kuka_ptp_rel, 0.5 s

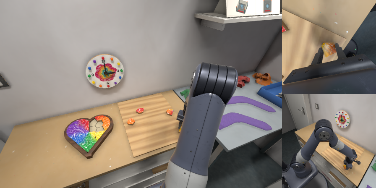R joints 42 41 93 0 47 7, 386 -290 46, -1 1 -100, -76 -65 0, 42. Torso joints 472. Base. Camera 22 124 710, 73 -26 -63, -34 -94 0

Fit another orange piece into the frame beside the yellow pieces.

PTP_REL {A1 0.03, A2 -1.85, A3 -0.45, A4 -0.01, A5 2.31, A6 -0.01}
GRIP(31.7)
